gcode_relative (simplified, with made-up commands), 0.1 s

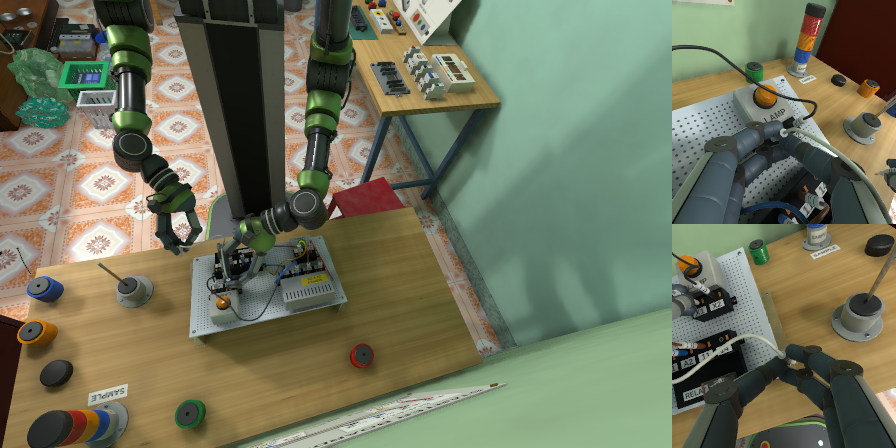R 377 -122 86, 71 7 -70, -5 -99 -15, 0, tips 0 -5 144, 12 10 147, -12 0 144. L 474 -4 114, 67 -52 -52, -56 -82 11, 0, tips 0 4 142, 12 -10 147, -12 1 142. Base. Camera 733 119 801, -49 16 -86, 9 99 13

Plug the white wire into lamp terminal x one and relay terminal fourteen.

T2 G91 G1 X0.8 Y-0.1 Z-0.5
